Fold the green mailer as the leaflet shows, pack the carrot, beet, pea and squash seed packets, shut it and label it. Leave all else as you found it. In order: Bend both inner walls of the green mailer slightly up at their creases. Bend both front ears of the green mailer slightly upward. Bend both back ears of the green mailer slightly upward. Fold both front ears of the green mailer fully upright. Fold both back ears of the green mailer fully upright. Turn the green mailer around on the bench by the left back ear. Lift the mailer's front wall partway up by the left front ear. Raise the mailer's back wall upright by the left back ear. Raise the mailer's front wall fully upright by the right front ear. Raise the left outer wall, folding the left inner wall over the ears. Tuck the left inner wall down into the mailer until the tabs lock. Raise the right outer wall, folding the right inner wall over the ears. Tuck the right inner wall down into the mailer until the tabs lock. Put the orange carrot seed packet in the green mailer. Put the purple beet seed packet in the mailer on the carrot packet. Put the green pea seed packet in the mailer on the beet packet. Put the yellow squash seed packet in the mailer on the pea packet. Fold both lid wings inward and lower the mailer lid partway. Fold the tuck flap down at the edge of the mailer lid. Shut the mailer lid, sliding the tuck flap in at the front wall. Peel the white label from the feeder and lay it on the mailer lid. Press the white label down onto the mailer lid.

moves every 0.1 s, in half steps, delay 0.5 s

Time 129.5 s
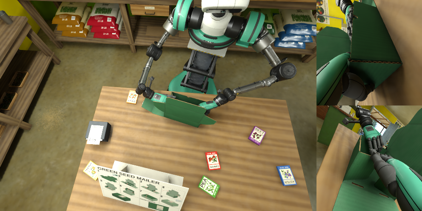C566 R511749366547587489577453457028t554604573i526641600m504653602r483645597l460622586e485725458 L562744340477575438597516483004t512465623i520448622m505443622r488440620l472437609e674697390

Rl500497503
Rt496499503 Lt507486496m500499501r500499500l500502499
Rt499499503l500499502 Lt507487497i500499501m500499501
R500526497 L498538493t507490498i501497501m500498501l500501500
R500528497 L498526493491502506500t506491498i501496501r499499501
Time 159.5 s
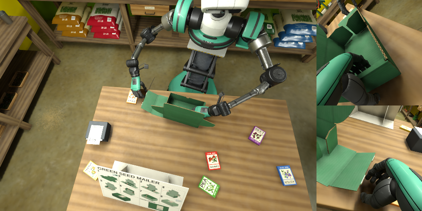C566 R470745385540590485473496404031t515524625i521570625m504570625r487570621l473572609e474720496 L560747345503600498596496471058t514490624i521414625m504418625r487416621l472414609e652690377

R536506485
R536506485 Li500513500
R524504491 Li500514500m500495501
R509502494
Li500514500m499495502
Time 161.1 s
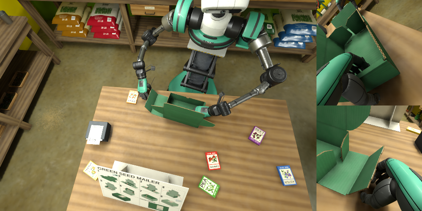C566 R481744381544588484473496404031t515524625i521569625m504570625r487570621l473572609e476723494 L560747345504600498596496471054t514490624i521427625m504414624r487416621l472414609e652690377

R521494471501490506500 Lm500503502
R521484478496486502500 Li499498500m500503502
R518476486490478500500 Li499499500m500503502
R518472489483468500500i501501500 Lm499504501
R522470487477458501500t500498500i502504500m500502500r500502500l500502500 Li500500499
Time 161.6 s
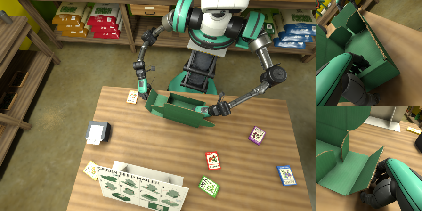C566 R481744380543589484474496404031t515524625i521570625m504570625r487570621l473572609e476723493 L560747345503600498596496471060t514490624i521415626m504414625r487416621l472414609e652690377

R524470485473450500500i502505500 Li500501499
R524468485468444499500t500495500i502509501m500505500r500505500l500505500
R524470485466442499500i502509501 Li500501501m500499502
R526472482462442497500t500496500i501508500m500505500r500504500l500504500 Lt501499500m501498502
R528476479460444497500t500496500i501509500m500504500r500504500l500504500 Li500502501m501497502
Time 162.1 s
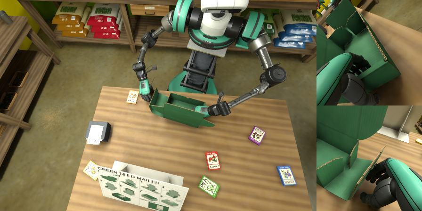C566 R486739376543589485490488401030t515524625i519568625m504570625r487570621l473572609e475723487 L560747345503600498596496471059t514490624i521414626m504417626r487416621l472414609e652690377

R532484474461446499500t500496500m500504500r500504500l500504500 Lm501496502
R534492471463448503500t500494500i500509500m500505500r500505500l500505500 Li500502500m501495501
R538496469467452508500 Li500503500m501494501
R541500468472458514500t500494500i500509500m500506500r500506500l500505500
R541504471480464520500i500506500m500504500 Lt500500501m500493502
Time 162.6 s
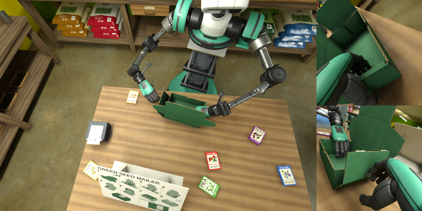C566 R493731372552584483536461416042t515519625i522576625m504575625r487576622l473578609e478724476 L561747345504600498596496471057t515490624i521415625m504421625r487416621l472414609e652690377

R538510476489472524500t500495500i500507500m500505500r500506500l500505500 Li500504501
R534514478493484530500t500495500m500505500l500504500 Lm500493502
R531516478491494538500i499499500m500507501r500503500 Li500505500m500494501
R523514482489500534500i499496500m500506501l500501500 Li500502500m500498501r500502500l500502500
R510508490494502518500 Lt500493500i500504500m500503500r500506500l500506500
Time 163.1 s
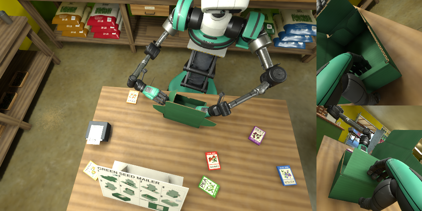C566 R502728365556581482569442456057t515512625i522586625m504582625r487582622l473584609e483722458 L561747345504600498596496471057t515489624i521415625m504420625r487416621l472414609e652690377

Lt500494499i500504500m500504500
hold
Ri500498500 Lt500497499m500504500
R505508494494502511500m500499500
R514518488482508531500
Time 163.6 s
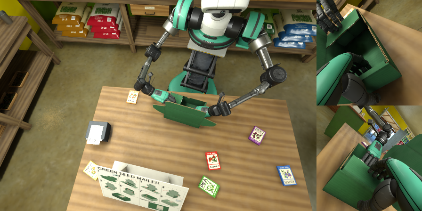C566 R510731360534592480588461472069t515506625i521590625m504589625r487588622l473589609e484719452 L561747345503600498596496471059t515490625i521415625m504416625r487417621l472415609e652690377

R516526485471510543500t500499500m500501500r500499500l500499500 Li500503500
R510530487465510544500t500507500i500495501m500498500r500495500l500497500 Lt500502500i500502500
R503530490463508537500l500496500 Lt500503500m500502500
R498528493463508533500l500497500 Lt500503500i500501500
R495526496465512521500t500505500i500495500m500497500r500497500l500496500 Lt500503500
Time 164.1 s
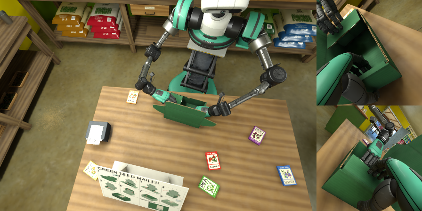C566 R511731360530593477589464472069t515505625i521589625m504590626r487588622l473590609e484719452 L560747345503600499596497471053t515484624i521416625m504417625r487422621l472420609e652690377

R492524501465514507500t500504500m500497500r500497500l500496500 Lt500502501
R488522503472514497500i500495499m500497499r500497500
R483516502483510492500t500504499i500494499m500496499r500496500l500497500 Li500500501
R484510501493506490500t500504499i500493499r500496500l500497500
R489508502497506490500t500504499i500493500m500496500r500496500l500496500 Li500501501
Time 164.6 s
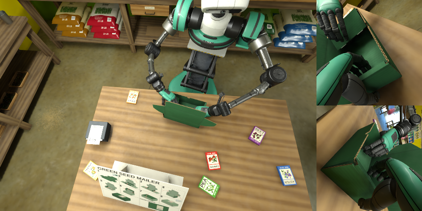C566 R511738356492583445595489470060t515512625i521585626m504588626r487584622l473586609e482726466 L560747345504600499596496471055t515487624i521416625m504418625r487422621l472420609e652690377

R492506501499506494500t500504500i500492500m500496500r500496500l500496500 Lt500498499
R493504500500504497500t500505500i500492500m500496500
R494502498501504498500t501506499i500491499m500496500r500497500l500497500 Lt500499500
R496500499500504500500t501507499i500490499m500496500r500497500l500497500 Lt500501500
R496500499500506500500t501508499i499489499m500496500r500498500l499497500
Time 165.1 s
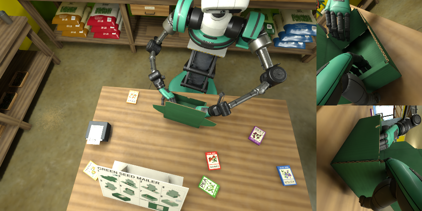C566 R509741357489573432591480464051t515517624i521583625m504583625r487579622l473581609e484730476 L561747345504600499596496471058t515489625i520415625m504418625r487422621l472420609e652690377

R497504498500506497500t500507499i499489499m500496500r500498500l499497500 Lt500501500
R497506498498504496500t500507499i499488499m500495500r500498499l500497500 Lt500501500
R497508498500504497500t500507498i499487498m500494499r500497499l500496500
R495510496502504501500t500507498i499487498m500494499l500496500
R495512496502504504500t500507498i500486498m500494499l500496500 Li501501500
